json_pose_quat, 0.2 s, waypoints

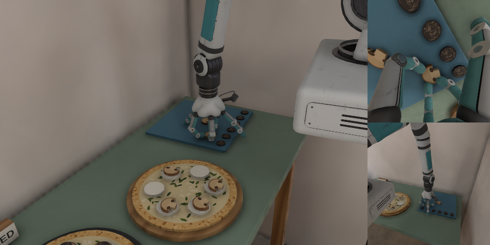R 478 -180 14, 0 0 -100, 6 100 0, 31, tips 0 -24 133, 108 -35 132, 14 19 133, -14 18 133, -108 -35 134. Base. Camera 107 694 574, 41 -78 -47, -89 -44 -5
{"arm": {"position": [0.478, -0.180, 0.014], "rotation": [0.001, -0.030, -1.000, 0.000], "gripper": 0.031, "thumb": [0.000, -0.024, 0.133], "index": [0.108, -0.035, 0.132], "middle": [0.014, 0.019, 0.133], "ring": [-0.014, 0.018, 0.133], "little": [-0.108, -0.035, 0.134]}, "base": [0.000, 0.000, 0.000]}

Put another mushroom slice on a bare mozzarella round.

{"arm": {"position": [0.478, -0.181, 0.015], "gripper": 0.028, "thumb": [0.000, -0.023, 0.132], "index": [0.109, -0.035, 0.132], "middle": [0.013, 0.018, 0.132], "ring": [-0.012, 0.017, 0.132], "little": [-0.110, -0.036, 0.131]}}
